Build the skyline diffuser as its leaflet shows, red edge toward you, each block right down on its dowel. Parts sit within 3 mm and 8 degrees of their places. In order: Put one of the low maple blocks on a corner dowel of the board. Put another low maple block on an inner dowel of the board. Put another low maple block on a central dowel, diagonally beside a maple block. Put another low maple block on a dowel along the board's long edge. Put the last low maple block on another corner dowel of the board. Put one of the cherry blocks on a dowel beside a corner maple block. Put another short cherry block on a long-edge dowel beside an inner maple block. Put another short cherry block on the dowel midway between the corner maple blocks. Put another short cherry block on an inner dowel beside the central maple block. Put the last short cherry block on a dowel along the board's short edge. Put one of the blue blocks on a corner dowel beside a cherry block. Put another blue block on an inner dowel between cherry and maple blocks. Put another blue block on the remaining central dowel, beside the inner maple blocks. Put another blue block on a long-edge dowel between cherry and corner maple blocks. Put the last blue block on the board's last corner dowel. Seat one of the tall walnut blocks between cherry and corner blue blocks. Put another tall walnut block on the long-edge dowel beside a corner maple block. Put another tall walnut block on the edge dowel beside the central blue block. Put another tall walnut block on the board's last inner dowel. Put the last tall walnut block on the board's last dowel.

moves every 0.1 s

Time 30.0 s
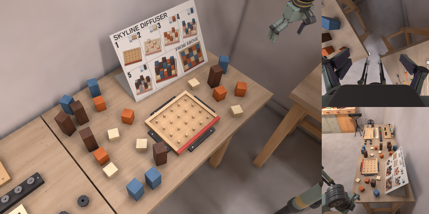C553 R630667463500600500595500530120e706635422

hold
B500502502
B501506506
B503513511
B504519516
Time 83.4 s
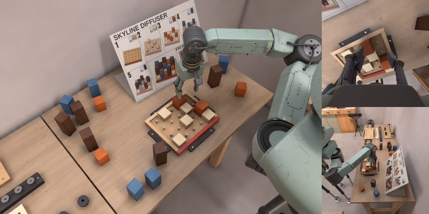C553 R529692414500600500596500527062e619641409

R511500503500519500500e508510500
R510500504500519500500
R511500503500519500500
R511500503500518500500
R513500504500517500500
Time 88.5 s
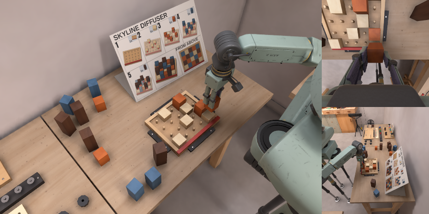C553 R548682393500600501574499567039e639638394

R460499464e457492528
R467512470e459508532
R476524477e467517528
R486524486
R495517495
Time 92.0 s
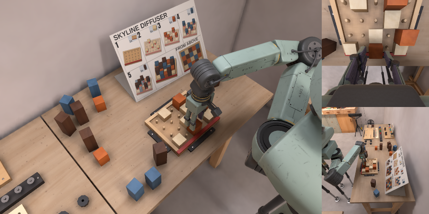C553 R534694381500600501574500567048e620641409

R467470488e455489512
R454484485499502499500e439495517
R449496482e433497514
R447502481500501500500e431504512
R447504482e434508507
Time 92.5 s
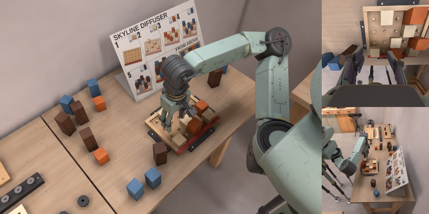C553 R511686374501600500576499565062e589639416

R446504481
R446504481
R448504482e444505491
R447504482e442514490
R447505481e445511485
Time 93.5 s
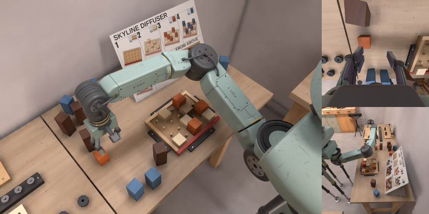C553 R455692355501600500576499565062e531644401

R473515491
R488514496
R497508499
R499503500
hold
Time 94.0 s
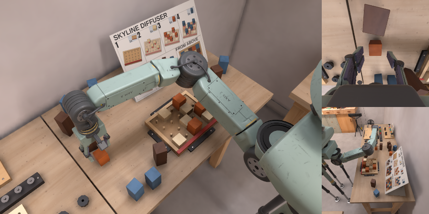C553 R448697353500600500576500565062e526647397

hold
R500512500
R500522500500501500488
R500524500
R500517500500500500469
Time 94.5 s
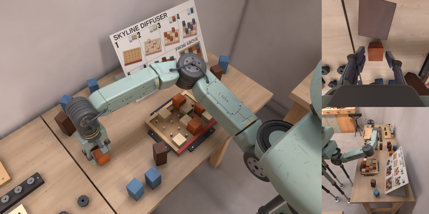C553 R448705353500600500577500564051e525650399

R500510500
R500504500
hold
hold
R508487503
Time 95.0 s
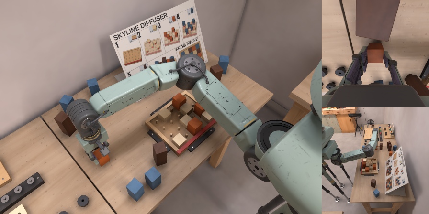C553 R448706353501600500576500565039e525652399

R517473507500499500500
R529469512500498500500
R537474516500498500500
R543481519500498500500
R545485519
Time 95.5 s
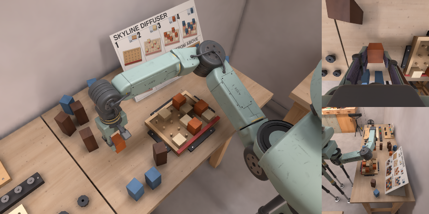C553 R467693361499600500574501567039e540645407

R546487519
R546489519
R546490520
R546490519
R546489519
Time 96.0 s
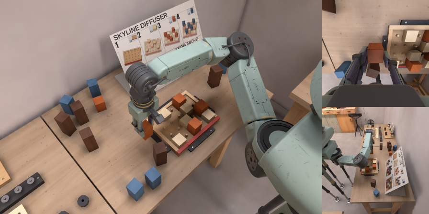C553 R491687370499600500574501567039e565644416

R547489520e549500508
R546491520
R546492520
R542496518
R537500515e542504498
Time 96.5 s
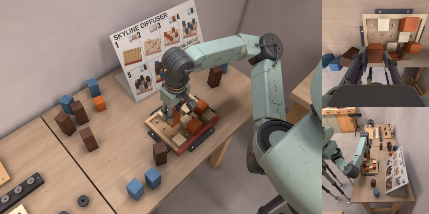C553 R515683380499600500574501567039e591647419

R524505510e532497495
R513508505e520495495
R504507502e508497497
R500504501e502499499
R500502500
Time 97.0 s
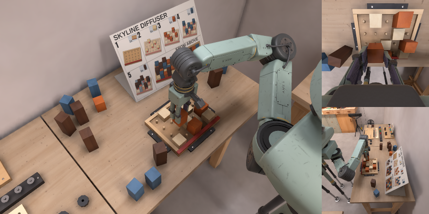C553 R520686382500600500574500567039e601646417

R500502500
hold
hold
hold
R500502500
R501506500
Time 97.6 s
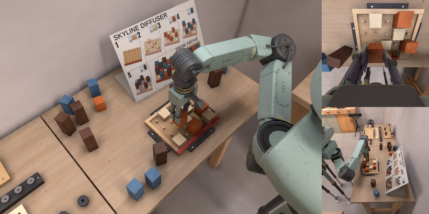C553 R520687382500600500574500567039e601646418

R501516500
R500525500
R500527500
R500523500
R500518500
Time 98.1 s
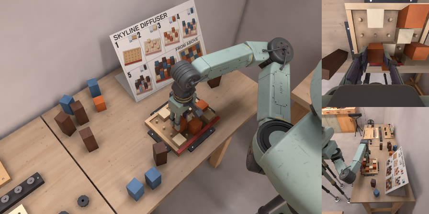C553 R520699382500600500574500567039e601652419

R500515500
R500509500
R500503500
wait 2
R500502500500499500510
R500501500500499500508
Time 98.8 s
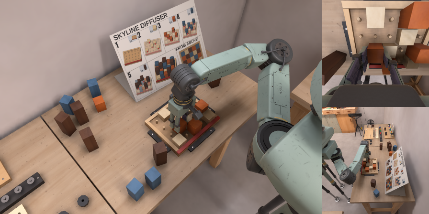C553 R520702382500600500574500567040e601654420

hold
hold
hold
hold
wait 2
R497482501499502500500
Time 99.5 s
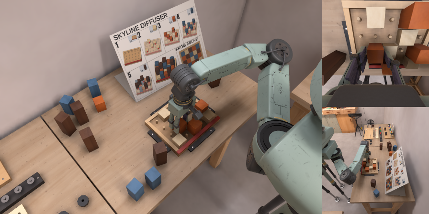C553 R520702382500600500574500567047e602654420

R492466503499504500515
R479468508500509500500e482475495
R466481512500515499500
R459492515500517499500
R456498516501515500500
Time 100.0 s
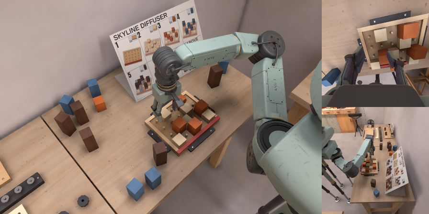C553 R505690388501600499587500550062e591644418

R453500517501510501500
R451501517
R450501518
R449501519
R450502518
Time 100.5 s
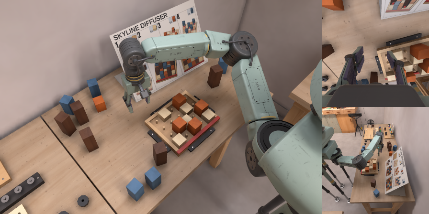C553 R479690398501600499590500544062e568643417

R450502518
R448502518
R449502518
R450503518
R449504519
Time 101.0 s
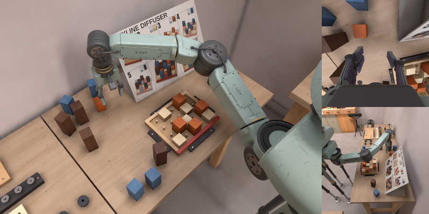C553 R452691408501600499590500544062e543647410

R454508516
R462512513
R476514509
R489513504
R497508502
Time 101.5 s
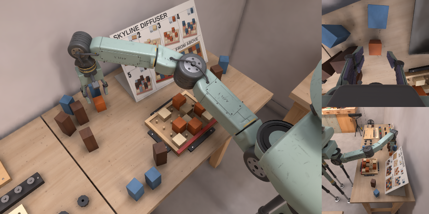C553 R439697413500600499590500544062e526652400

hold
hold
hold
R500511501
R499522500500500500488
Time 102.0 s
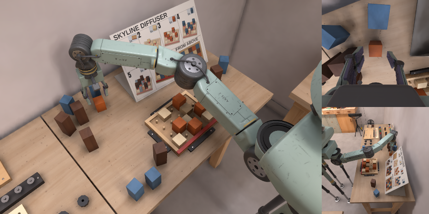C553 R438700413500600500590500544062e527653401

R499524500
R500518500500499500468
R500509500
R500504500500500500500
hold
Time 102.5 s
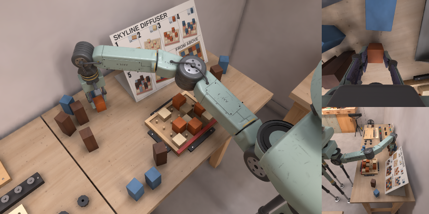C553 R438706413500600500589500545039e527656402

hold
R507487497500496500500
R516474493500492500500
R525470490500487500500
R531476487500485500500
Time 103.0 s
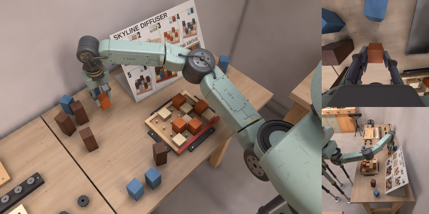C553 R446697410499600501582500557039e534652406

R535482485499486499500
R538485483499489499500
R541487482499494499500
R545488481
R546489480
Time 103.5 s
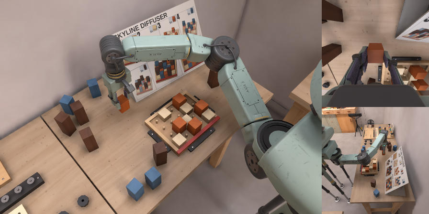C553 R468689400499600501574500567039e553646414

R547488480e539488508
R546488481e538488505
R545489481
R546490480
R546492480
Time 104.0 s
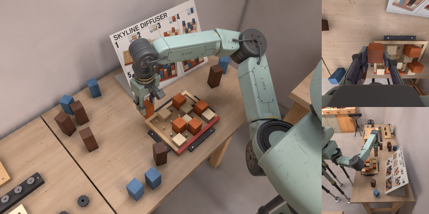C553 R492684389499600501574500567039e574641417

R543495481
R537500484
R524504490
R512507495
R504507498
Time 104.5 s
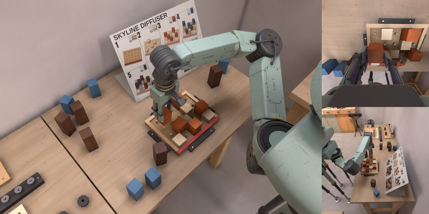C553 R505685383500600500574500567039e587641417

hold
R500502500
R499502500
hold
hold
hold
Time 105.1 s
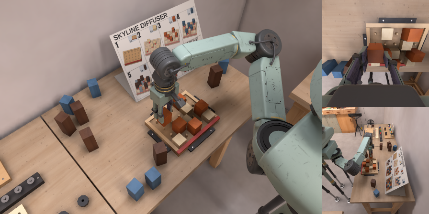C553 R505686383500600500574500567039e587642418

R500501500501499501500
R500504500
R500515500
R500526500
R500528500
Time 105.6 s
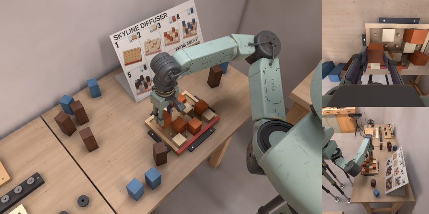C553 R505693383499600501574500568039e587645419

R500523500500500501500
R501519500e503506502
R501516500
R500510500
hold
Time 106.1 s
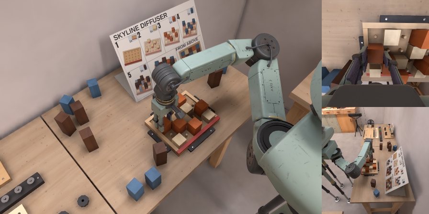C553 R505702383499600501574500568039e588648420

hold
R500502500500500500510
R500501500500500500508
hold
hold
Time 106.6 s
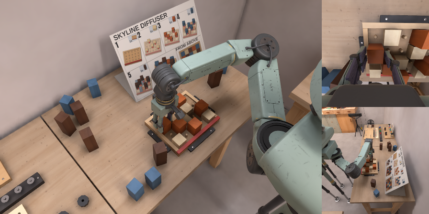C553 R505702383499600501574500568047e588648420

hold
hold
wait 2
R500482498500500499500
R499465494499500499507
R496462481499501499500
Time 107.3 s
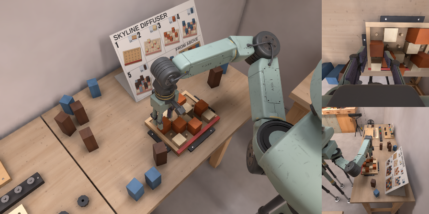C553 R505693381499600500574501568050e587645419

R494472466499503499500
R492482455e468486493
R491491449500501500500e461495495
R491497449e459496493
R491498449e455501492
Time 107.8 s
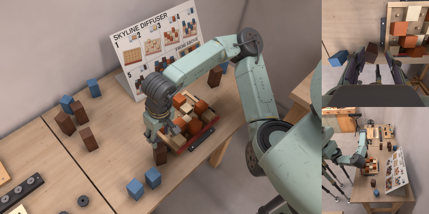C553 R500686356500600500576500565054e570638415

R491499448e453499488
R491502449e452501485
R492506454e454506484
R493509460e462505484
R495511475
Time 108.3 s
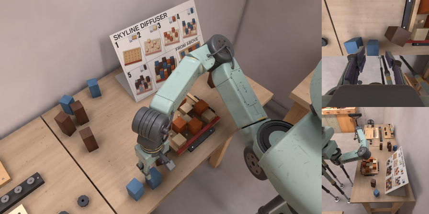C553 R496688332500600500575500566054e546639408

R498510490
R500507498
hold
hold
hold
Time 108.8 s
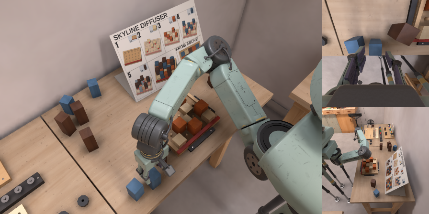C553 R496691331500600500576500566054e544640407

R499511501
R499522501500500500496
R500523501
R500517500500500500477
R500510500
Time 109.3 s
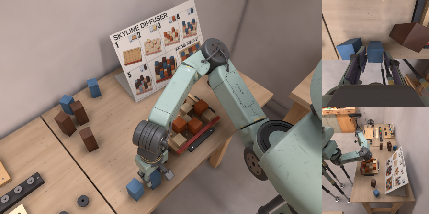C553 R495700331500600500576500566044e543643408

hold
hold
R500482500
R500463500
R500452501
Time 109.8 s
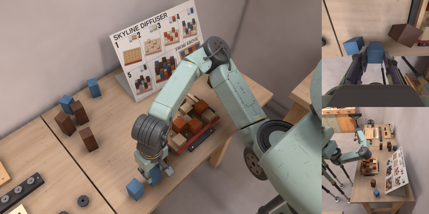C553 R495690331500600500576501566039e544641407

R501449503
R504449510
R507454518
R512468531501499500500
R515483542
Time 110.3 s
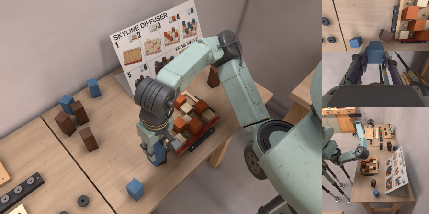C553 R499668341499600500575501566039e551635408

R517495548500499499500
R518502549500499499500e538518521
R519505549e548508516
R519505550e555500510
R519505550e553501506
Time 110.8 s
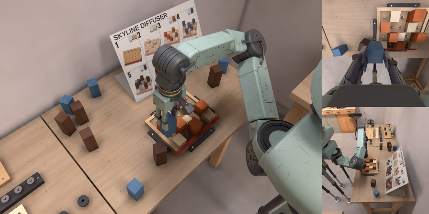C553 R509669368500600499574501567039e574641417

R519506551e551501502
R518505549e546502500
R518504549e543501497
R518505549e540501495
R518505549e537498492
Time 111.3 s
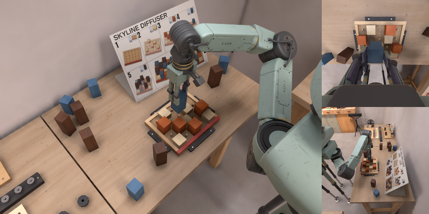C553 R520672394500600499574501567039e600642416

R518506548e533499492
R518507549e527504494
R516510544e524501493
R514513537e519499493
R509513524e512501496
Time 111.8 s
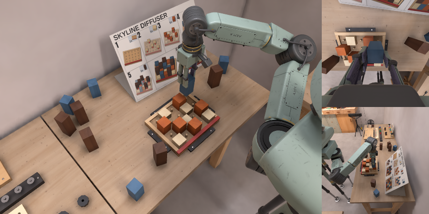C553 R529677417500600499574500567039e614643413

R504511512e506506500
R501507504
R500504500
R500503499
hold
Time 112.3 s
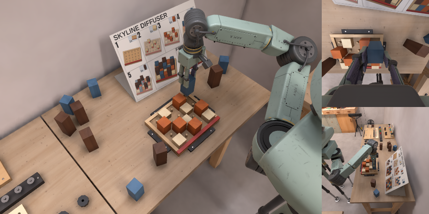C553 R529680419500600500574500567039e616645413

R500501500
hold
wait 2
R499502500
R499505500500499500500
R500516500
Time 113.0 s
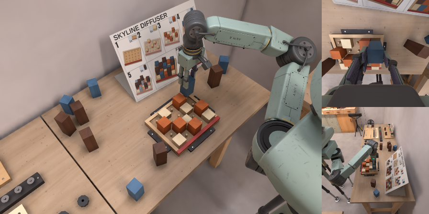C553 R529682419500600500574500568039e616646413

R500526500
R500527500
R500523500
R500519500
R500516500
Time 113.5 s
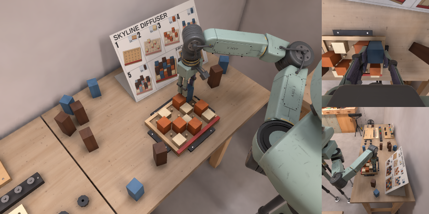C553 R529695419500600500574500568039e617652414

R500509500
hold
hold
R500502500500500500510
R500501500500500500508
hold
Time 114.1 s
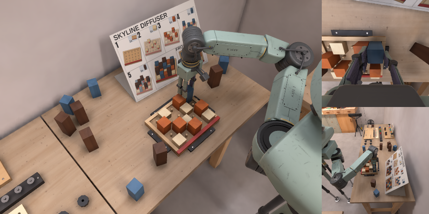C553 R529696419500600500574500568043e617653415

R500499500
hold
hold
hold
hold
R501484501500502500500
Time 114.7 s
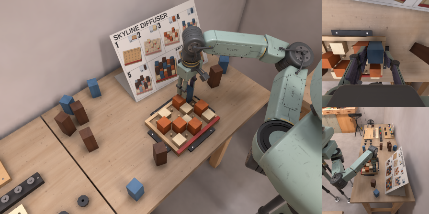C553 R529695419500600500574500567048e617653415

R502470502500505500500
R504474504500511500500
R506487507500517500515
R508496509500519500500e508490493
R508498509500520500500e509490492
